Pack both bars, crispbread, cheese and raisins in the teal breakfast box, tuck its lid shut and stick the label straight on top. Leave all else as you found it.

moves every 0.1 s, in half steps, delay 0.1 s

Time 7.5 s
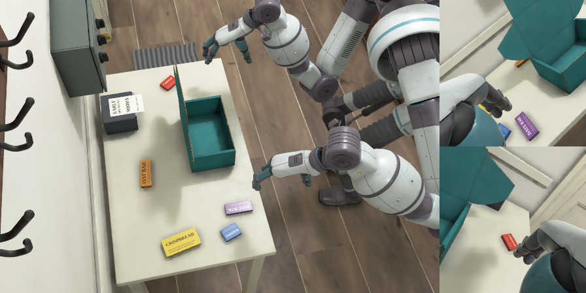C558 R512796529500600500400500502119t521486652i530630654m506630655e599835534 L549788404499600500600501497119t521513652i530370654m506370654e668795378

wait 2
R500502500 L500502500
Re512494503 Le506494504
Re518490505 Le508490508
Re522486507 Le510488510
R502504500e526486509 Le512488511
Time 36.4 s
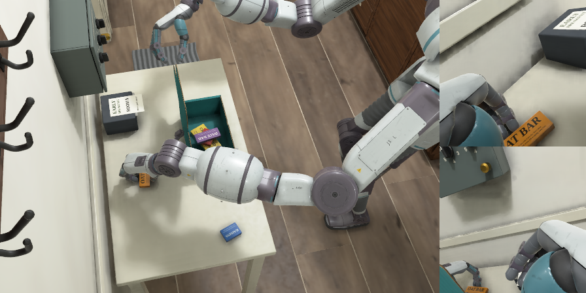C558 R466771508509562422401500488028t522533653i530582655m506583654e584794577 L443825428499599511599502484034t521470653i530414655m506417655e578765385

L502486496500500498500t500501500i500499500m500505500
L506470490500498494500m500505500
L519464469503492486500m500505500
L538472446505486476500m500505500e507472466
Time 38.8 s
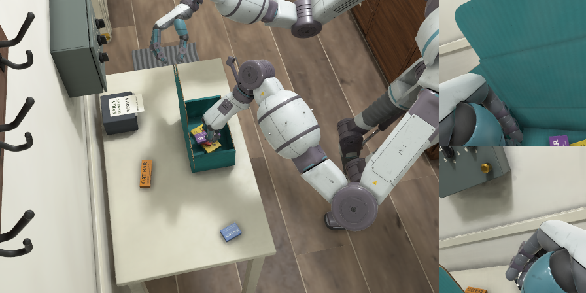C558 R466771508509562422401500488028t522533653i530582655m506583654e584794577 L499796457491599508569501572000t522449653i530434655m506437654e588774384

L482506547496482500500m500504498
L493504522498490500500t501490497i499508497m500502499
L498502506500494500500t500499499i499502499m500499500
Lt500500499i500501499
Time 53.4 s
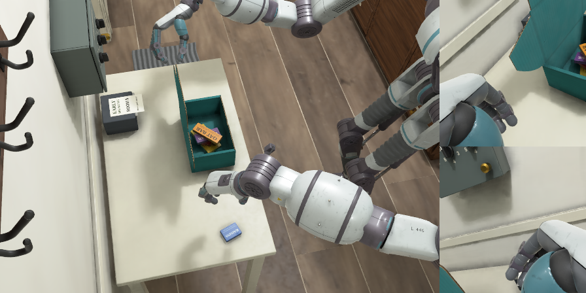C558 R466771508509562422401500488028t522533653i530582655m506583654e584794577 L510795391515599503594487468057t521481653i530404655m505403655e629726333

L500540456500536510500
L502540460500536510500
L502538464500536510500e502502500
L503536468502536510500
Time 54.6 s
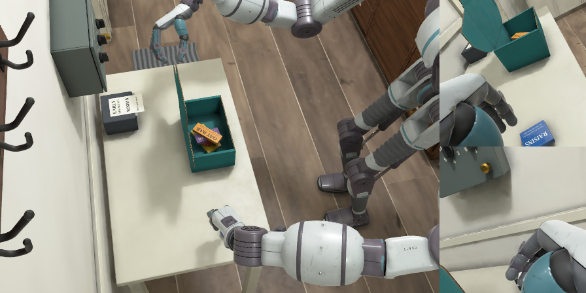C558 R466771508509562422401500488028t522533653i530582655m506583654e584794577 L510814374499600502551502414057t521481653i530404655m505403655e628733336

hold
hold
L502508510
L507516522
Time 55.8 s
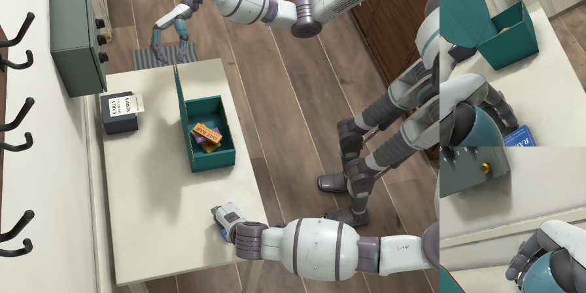C558 R466770508509562422401500488028t522533653i530582655m506583654e584794577 L513825381499600501552502415053t522479654i530406655m506406655e628738337

Lt500495500i500506500m500506500
Lt500495500i500506500m500506500
Lt500495500i500506500m500506500
Lt500494500i500506500m500506500
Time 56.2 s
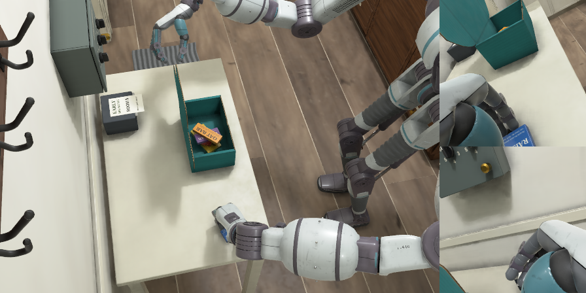C558 R466770508509562422401500488028t522533653i530582655m506583654e584794577 L513825381499600501552501415043t521477654i530414655m506414655e628738337

Lt500493499i500506499m500506499
Lt500492499i500507499m500506499
Lt500497499i500501499m500501499
L498502502t501488498i500505499m500503499
L498488504t502479496i500511497m501505498
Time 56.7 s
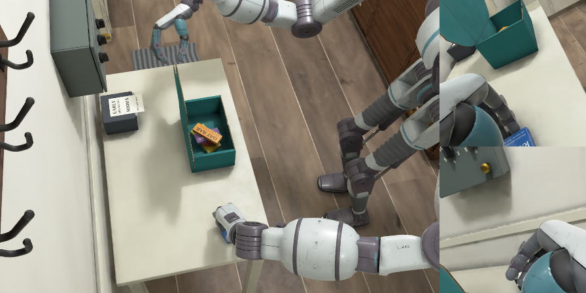C558 R466771508509562422401500488028t522533653i530582655m506583654e584794577 L513825381499600501552501415037t521476654i530418654m505418654e628738337

L496470510t502473494i500515496m501508498e500482494
L489452534i500516495m500508497
L483448563500502502500m500509497
L480448585500502502500
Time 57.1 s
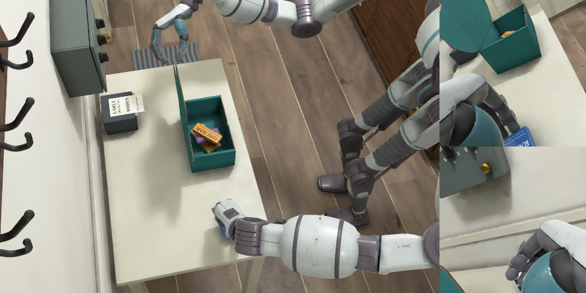C558 R466770508509562422401499488028t522533653i530582655m506583654e584794577 L511819386499600501552502415034t521473653i530419654m506418655e626736337

L476446591
L476444593500500502500
L478448593
L482448593498500502500e459502514
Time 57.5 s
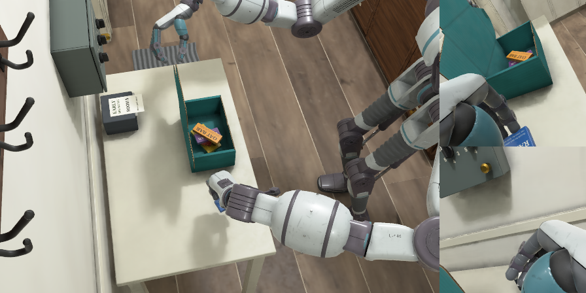C558 R466771508509562422401500488028t522533653i530582655m506583654e584794577 L507808405498600501551502414034t521473653i530419654m506418655e620737339

L484448597498502502500e455502518
L486454601e451508522
L486462605498500500500
L484478605498498498500
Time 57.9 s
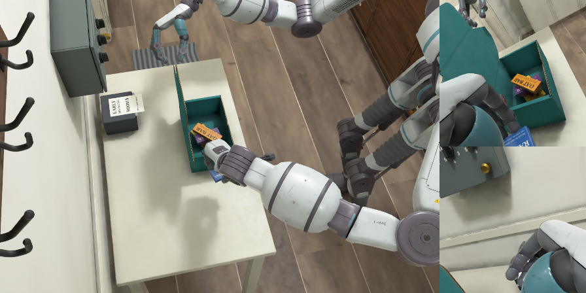C558 R466770508509562422401499488028t522533653i530582655m506583654e584794577 L503798425497600500551501414034t521473653i530419654m506418655e609739344

L476486605500498498500
L475494607504498498500
L472500605
L472502599
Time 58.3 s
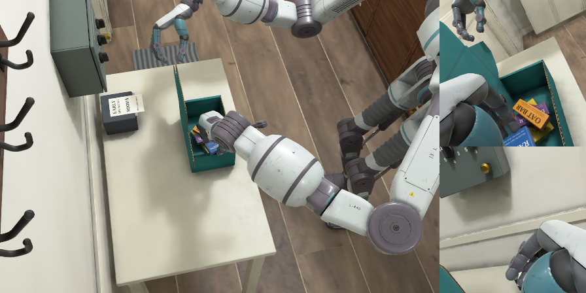C558 R466771508509562422401500488028t522533653i530582655m506583654e584794577 L499796447499600500552501415034t521473653i530419654m506418655e596746354

L474504591502500500500e444520552
L483508569
L488506545
L497506522
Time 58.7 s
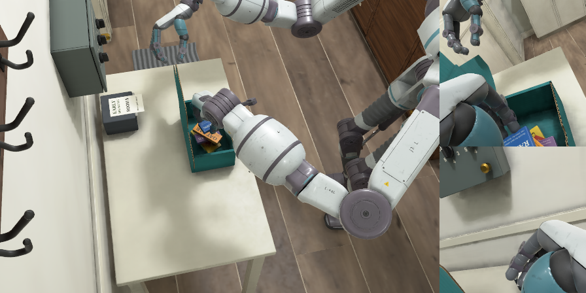C558 R465770508509562422401500488028t522533653i530582655m506583654e584794577 L494797463499600501552501415034t521473653i530419654m506418655e587749363

hold
L500500498
hold
L500504500
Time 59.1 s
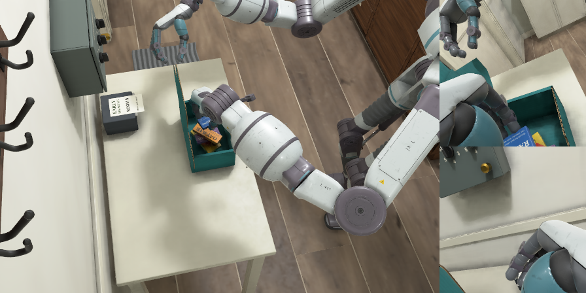C558 R466770508509562422401500488028t522533653i530582655m506583654e584794577 L494797465499600501552501415034t521473653i530419654m506418655e587750364

L500516500
L500534502
L500550500
L500558500
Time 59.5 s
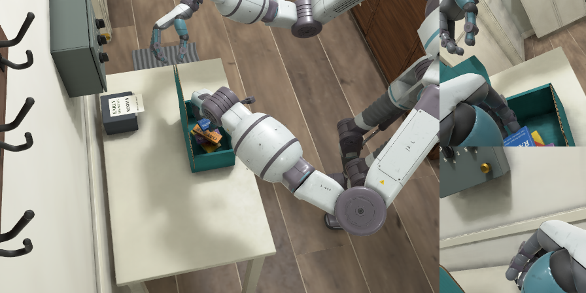C558 R466771508509562422401500488028t522533653i530582655m506583654e584794577 L494802465499600501552501415034t521473653i530419654m506418655e587752365

L502552500
L502538502t502481496i499512497m500507498
L500520500t501494499i500504499m500502499
L500510500t500501500i500499500m500499500
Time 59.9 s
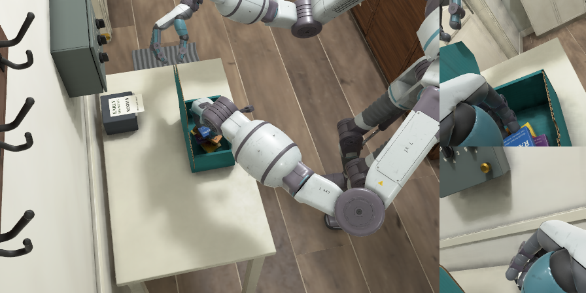C558 R466770508509562422401500488028t522533653i530582655m506583654e584794577 L494811465499600501552501415035t522473653i530419654m506418655e589756366

hold
L500500500i500499500m500499500
L500484500t500501500m500499500
L500464500502498500500t500503500i500497500m500497500
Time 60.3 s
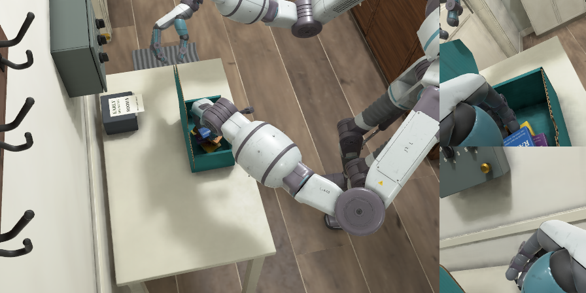C558 R466771508509562422401500488028t522533653i530582655m506583654e584794577 L494811465499600501552501415038t522475653i530417655m506416655e589755366

L504456494508488496500t500506500i500491500m500492500
L509460486512476493500t500506500i500490500m500490500
L513466479516470493500t500502500e533490467
L515464477518468495500t500494500i500503500m500504500
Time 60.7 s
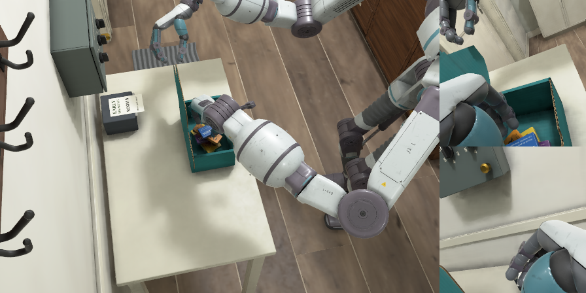C558 R466771508509562422401500488028t522533653i530582655m506583654e584794577 L495803464502600507561504421053t521481653i530408655m506407655e592753361

L515462473520466495500t500490500i500508500m500508500
L517462471522466495500t500488500i500510500m500506500
L517460469522468497500t500495500i500505500m500505500
L519460467520468497500t500496500i500503500m500504500
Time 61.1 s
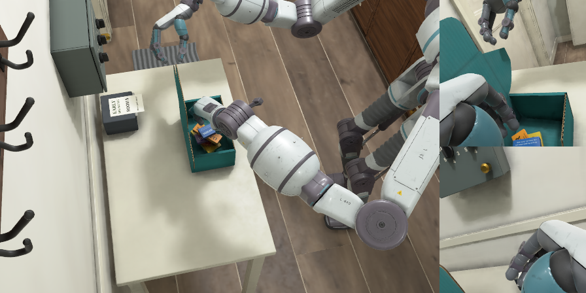C558 R466770508509562422401500488028t522533653i530582655m506583654e584794577 L498795459502598522579512439035t522470653i530416655m506414655e603752354

L516458463520468497500t500499499i500502499m500501499
L516456461522468495500t500491498i499507499m500503499
L516454457522468495500t500498500i500501500m500501500
L514452455522468495500t500495500i500502500m500502500
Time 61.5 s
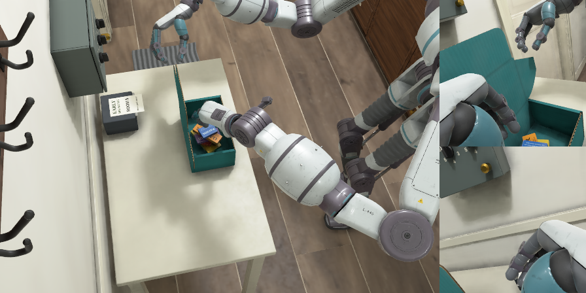C558 R466770508509562422401500488028t522533653i530582655m506583654e584794577 L502785452497593536590518461025t522465652i530421654m506417654e614748346

L510452452522470495500t500503501i500497501m500500501
L506452448524470493500t500502500
L500454444524472493500i500498500e545462470
L493458440526472493500
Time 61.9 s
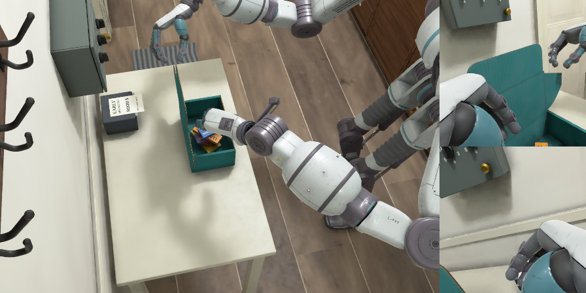C558 R466770508509562422401500488028t522533653i530582655m506583654e584794577 L503775442492587549597518485028t522466653i530418655m506418655e624742340

L485464439526472491500
L477476435526474489500m500500499
L465486431528474491500
L455498430528476491500
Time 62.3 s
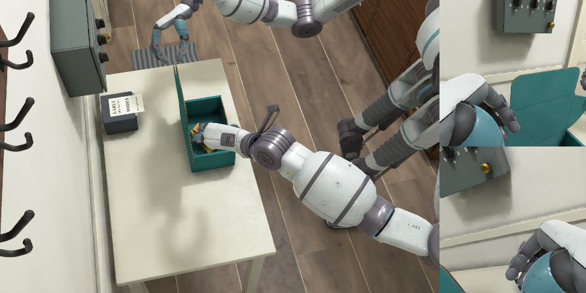C558 R466770508509562422401500488028t522533653i530582655m506583654e584794577 L500768430486577562599512507028t522466653i530418654m506418654e631737336

L447510430528476491500
L443516436526478491500
L452520454520482493500
L465516473514486495500
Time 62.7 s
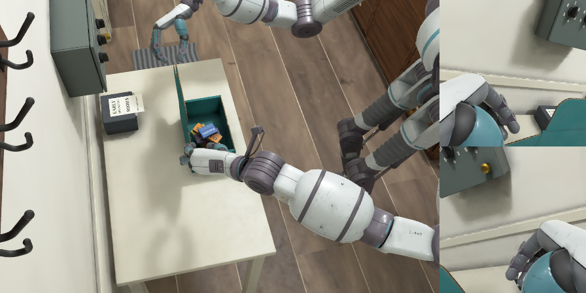C558 R466771508509562422401500488028t522533653i530582655m506583654e584794577 L489769417480565574597502524028t522466653i530418654m506418654e630740338

L484510491
L496504498502496500500
hold
hold
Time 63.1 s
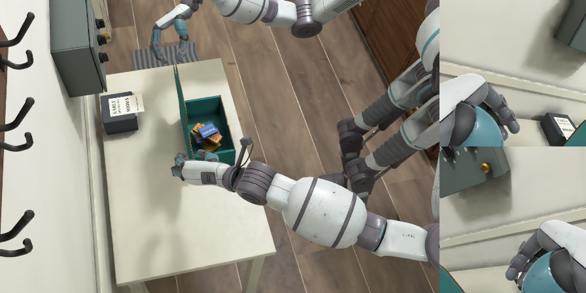C558 R466770508509562422401500488028t522533653i530582655m506583654e584794577 L485771414478561576596500529028t522466653i530418654m506418654e629742338

hold
Re499494524
Re496482556
Re495472574
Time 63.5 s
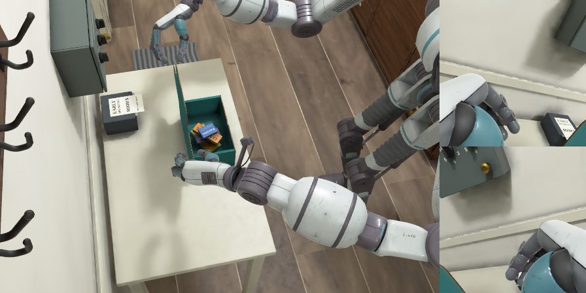C558 R466771508509562422401500488028t522533653i530582655m506583654e584793583 L485771414477561576596500529028t522466653i530418654m506418654e629742338

Re493468574
Re493466572 L500500500
Re493462570
Re493458568
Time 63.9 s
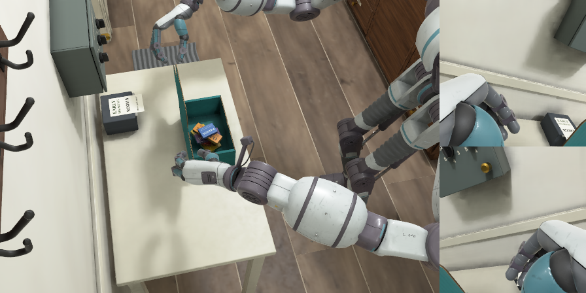C558 R466771508509562422401500488028t522533653i530582655m506583654e582785597 L485771415477562576596500529028t522466653i530418654m506418654e629742338

Re493456564
Re491456560
Re490456552
R500500502
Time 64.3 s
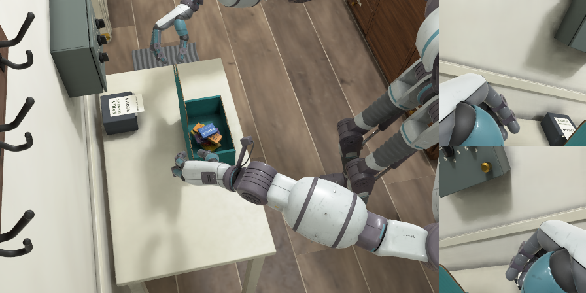C558 R466771508509562422401500488028t522533653i530582655m506583654e580776610 L485771415477562576596500529028t522466653i530418654m506418654e629742338

hold
hold
hold
hold
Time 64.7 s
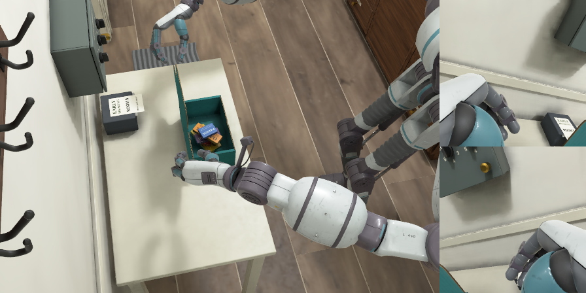C558 R466770508509562422401500488028t522533653i530582655m506583654e580775611 L485771414477562576596500529028t522466653i530418654m506418654e629742338

R503510488 L497510514
R507522474 L495522528
R508530464498500500500 L492532540
R506530462t500501500i500498500m500499500 L490532540500500502500i500501500m500501500e483528517
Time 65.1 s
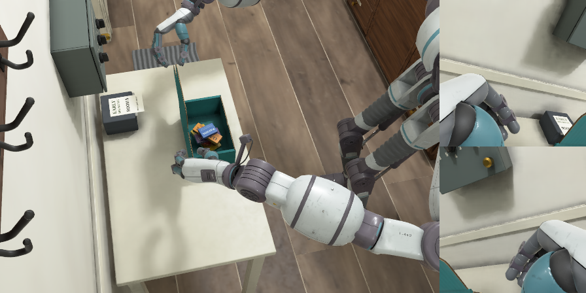C558 R467774504509561422401500488028t522533653i530582655m506583654e581778608 L484774419478562576596500529028t522466653i530418654m506418654e627746341

R507526466t500505500i500494500m500496500 L490528536t500496500i500504500m500504500
R505520472 L491522528
R503510484t500505500i500494500m500496501 L495512516i500504500m500504500
R502506494t500504500i500494500m500496500 Lt500497500i500504500m500504500
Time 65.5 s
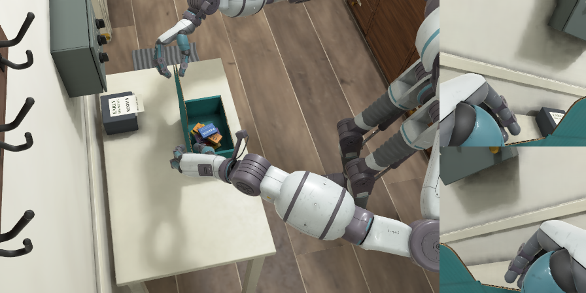C558 R468778498509561421401499488018t522538653i530576655m506579654e581780605 L482779425477561576596500528020t522463653i530422654m506422654e624750344

Rt500504500i500494500m500495500 Li500504500m500504500
Rt500504500i500494500m500495500 Lt500497500i500504500m500504500
Rt500504500i500494500m500495500 Lt500497500i500505500m500504500
R500500500500502500500t500504500i500494500m500495500 Lt500497500i500505500m500504500
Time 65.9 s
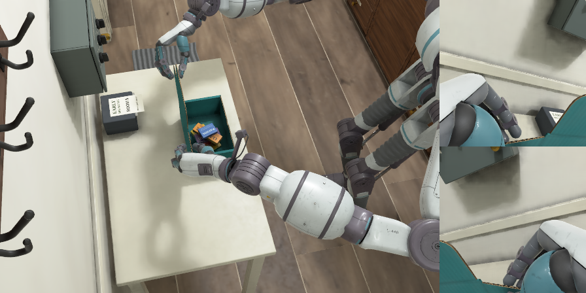C558 R468778498509561421401499488007t522543653i530568655m506572655e581780605 L482779425477561576596500529012t522460653i530427655m506427654e624750344

R502500500500504500500t499505500m500495500 L502500500500496500500t499497500i500505500m500505500
R504500500500508500500t499505500m500495500 L504500502500492500500t499497500i500505500m500505500
R508500500500514500500t500501500i500497499m500499500e514508505 L508502504500486500500t500497500i500505500m500505500
R512500499500520500500t500505498i500493498m500499499e522516501 L510502506500480500500t500496500i500504500m500504500
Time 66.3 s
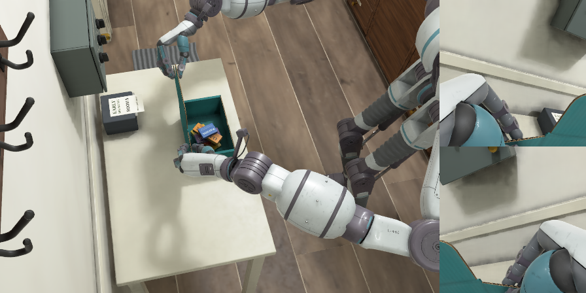C558 R468778498505561421400500494001t521546654i530566656m506568655e583782605 L483779425473561574594500534003t521456653i530433655m506433654e626752344

R516502499500528500500t501509497i499491497m500498498 L514502507500472500500t500499501m500501500
R518500497500534500500t501512496i499490496m500497498 L516500509500466500500t500497499i500502499m500501499
R522500495500538500500 L518500509500462500500t501493497i500505498m500503498
R522500495502538500500i500492497 L518500511500460500500t502489496i500506497m500505497
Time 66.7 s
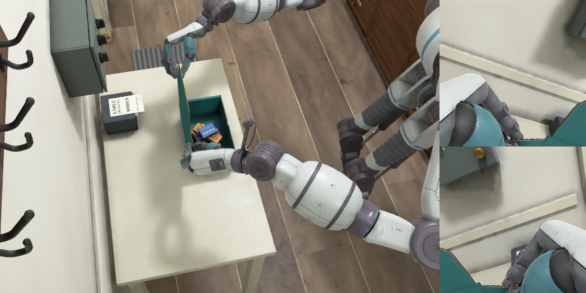C558 R471778498487561422401500516000t521546653i529563655m505569654e591789601 L486779426458561567584500553001t521455653i530436654m505432655e631764350

R522500493502538500500m501496498 L517500513498460500500
R522500489500538500500t503511497m501495498 L517500517498462500500m501506497
R523502485500538500500 L517500521500462500500e497574568
R525500481500538500500 L517500527500460500500i499506498e489572575
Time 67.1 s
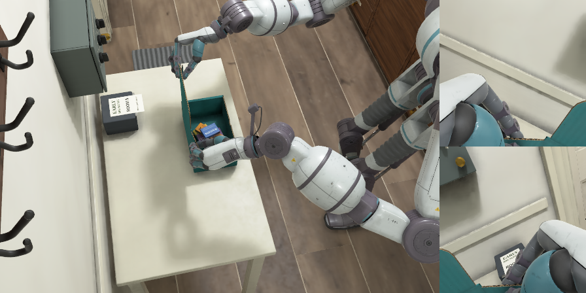C558 R474779498467561428409500542000t521548653i530564655m506570655e599799589 L489779428441562553567501574000t520454652i530436654m506432655e634779362

R527500477500540500500 L515500533500460500500
R527500471500540500500e526534409 L514500539500462500500
R526502463502538500500e509522422 L508502546500462500500
R524500457502536502500e495508440 L506502550500464500500
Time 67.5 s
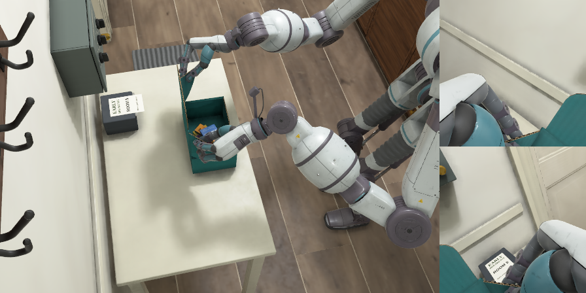C558 R479778494448561440424500565000t521548653i530566656m506567654e604806573 L491779433429561534544500590000t521453652i530433655m506435653e629792379

R526506459498530506500e497504466 L508508552500470506500m500502500
R533514465497522512500m499500500e510504494 L518516547499478512500
R543526480497510520500t500510497i499486495e545516518 L534528537495488520500m500499501
R550538492495502528500e587528520 L543538528493498526500t499490497m500501499
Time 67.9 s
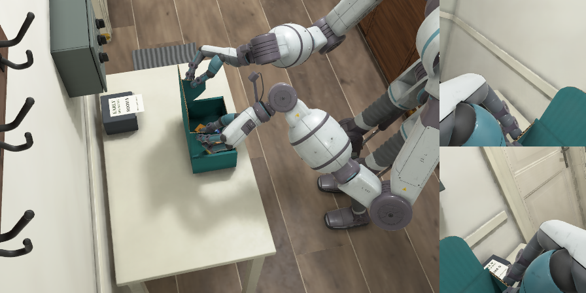C558 R485780490433554449438496578001t524546654i530570657m506565653e608808570 L495780439418554520526504596002t524454653i530428656m506435654e630800392

R550550498493498530500e605530524 L547550522493504530500
R546556500493496532500 L541556518493504532500
R536560500493496532500 L533562515493504532500
R530566501495496530500 L529566513493504530500e570504499
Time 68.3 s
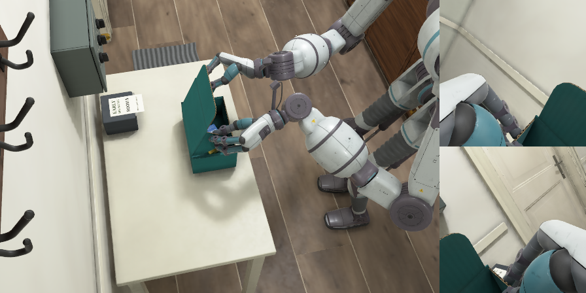C558 R494788492422535448440485579001t524547654i530570657m505566653e629813575 L504789441408535517523515596001t524454653i530428657m506436653e648803392

R524562501495496530500 L524562509493504528500
R520558501495496526500e554504510 L520556507493504526500
R514546499497496518500e532502507 L512544505495504518500
R508530498499498512500e516500505 L506528506496504510500
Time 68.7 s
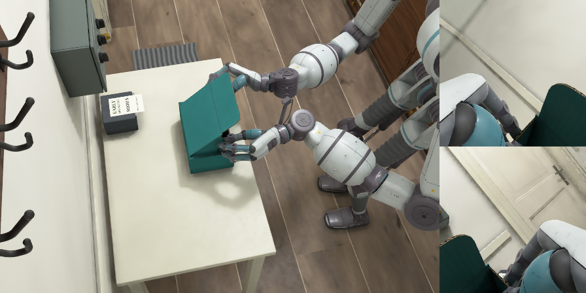C558 R498798493418519446443477579001t523546654i530570657m505566653e640814577 L509799441403518516520524595001t523454653i530429656m506436653e658804393

R502516496e506500504 L500514506498504504500
R500508496e500500502 L498508506
R494490496502498490500 L492490504502502490500
R488474497503498482500 L486474503503502482500
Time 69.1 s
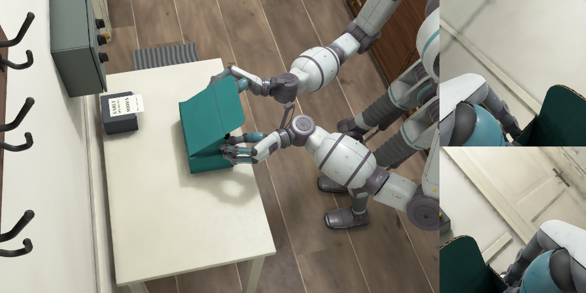C558 R498798494417517446444477579001t523546654i530570657m505566653e641814577 L509799441403518517521524595001t523454653i530429656m506436653e658804392

R484464495505498480500t500512496i499485495m501499500 L482464503505502478500
R486468495505496482500t500509497i499489497 L484468501503502480500t501493498i500510497
R494480494505496488500t500503499i500496499m500500499 L492480502501502488500t500498499i500503499
R500492498504498494500t500499500i500499500m499501500 L500492504t500501500i500499500m500499500
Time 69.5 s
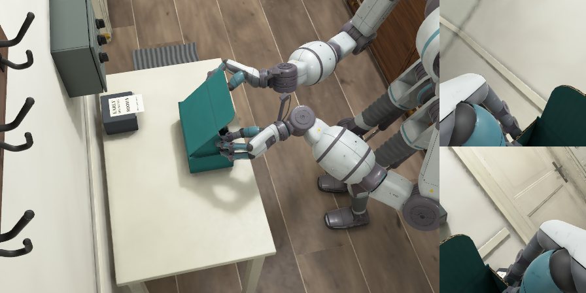C558 R496792493420528446441482578001t524546654i530570657m506565653e636814576 L507793440406528518523518595001t523454653i530429656m506436653e654804392

Rt499499500i500501500m499502500 L502500504500502498500e496494490
Rt499499500i500502500 Lt499501500i500499500m500499500e496494490
Ri500503500m500502500 Lm500499500
Rt499497500i500505500m500504501 Lt500503500i500498499m500496500
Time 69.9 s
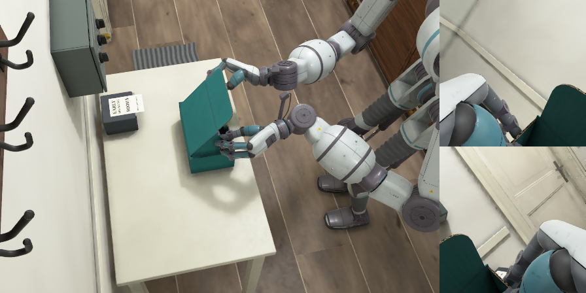C558 R496792493421529446440482578004t524544654i530571657m505567653e636813576 L507793441406529518524518595004t523455653i530426657m506435653e654803391

Rt499494499i500509499m500507501 Lt500507500i500492499m500489500
Rt498491499i500512496m500510501 Lt499511500i500487499m500486501
Rt498490499i500512495m500512500 Lt499510501i500491498m500487502
R500500500t499494500i500508498 L500500500i500498499
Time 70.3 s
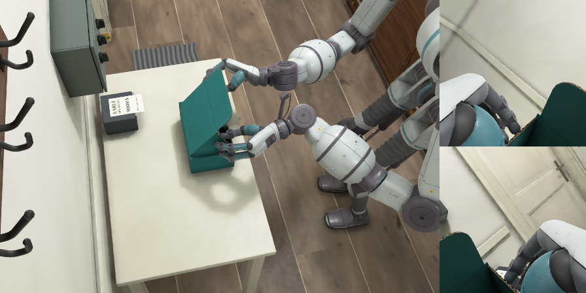C558 R496792493421529446440482578024t522535653i530581653m505578654e636813576 L507793441406529518524518595027t522465653i530415655m506420654e654803391

Rt499498500i500502501m501504500 Lt500501500m500497500
R508498506e503498512 L510496498t500499500i500503500
R523492515i500498501e513498523 L526492495
R533486527500494496500e520492545 L538488490496504496500
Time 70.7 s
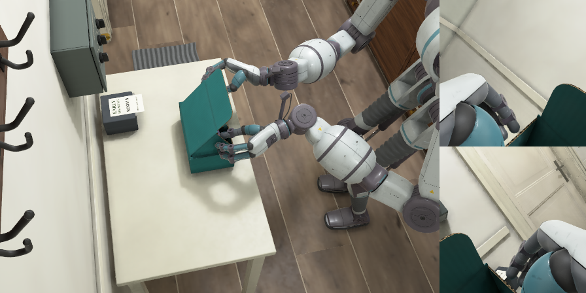C558 R498791494421529446440482578029t521533653i530583655m506582654e637813578 L509792440406529518524518595028t522466653i530418654m506418654e656802390

R540478538498486492500e515480577 L542484488490508492500m500500501
R536470545497478488500e497464610 L537478486484514489500
R526468545499470486500e476448633 L531482485477516487500
R510462542503466486500e450432642 L525482483471516487500
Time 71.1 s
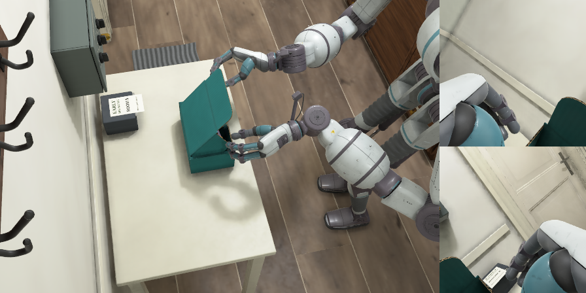C558 R506786502432534435429487569029t521533653i530582655m506582654e637807598 L517789438410538522534526590028t522466653i530418654m506417655e660795378

R494458536505464486500e428414641 L519482483468516489500
R475456527507464486500e407402628 L515484485468514491500
R457458520509464484500e391392611 L513482485466512493500
R436466513511466482500e385400579 L511484486466512495500
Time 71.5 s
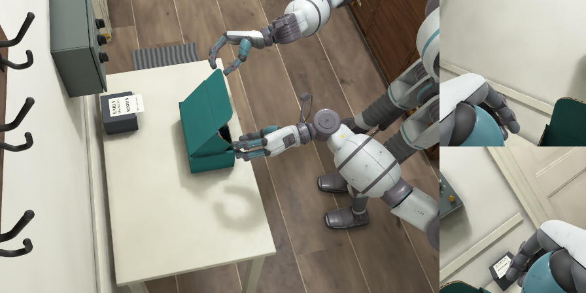C558 R503778507453543423413492549029t521533653i530582655m506582654e620789623 L521786435415549520544544578028t522466653i530418654m506417655e660784365

R418470507511470478500e388420541 L507482484466512497500
R410478498513472475500e392442505 L505484484466510497500
R407488488513474475500e389444489 L505484484466510497500
R405498480513474473500 L505484484466512497500
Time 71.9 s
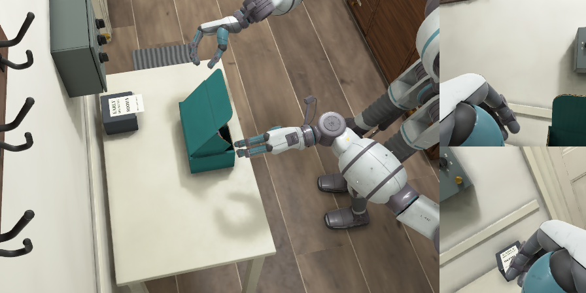C558 R487774506477555420405504530029t521533653i530582655m506582654e597775627 L523782431417555513550561561028t522466653i530418654m506417655e658775356

R405508474513476473500 L503484484466514495500
R410518466511474476500t500502501i500496500m500498501 L499482484468516493500
R420532455511472476500t500504501i500494500m500496501 L495480482470518491500
R430540447509470478500t500505500i500494500m500496500 L491478482470518489500
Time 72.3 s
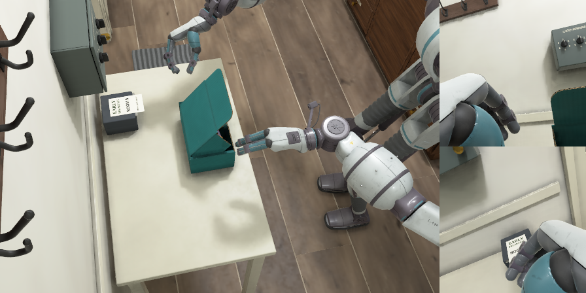C558 R470779499503563422403520512024t521535654i530579655m506580655e576764618 L523779428421561508558571540028t522466653i530418654m506417655e656762346

R443548438507470480500t500507500i500494500m500494500 L489478482470518489500e476416451
R457558434505470482500t500506500i500494500m500494500 L487476485470518491500
R467564427503468482500t500506500i500494500m500495500 L488476489470520493500
R479568423505468482500t500506500i500494500m500494500 L488480493472518495500
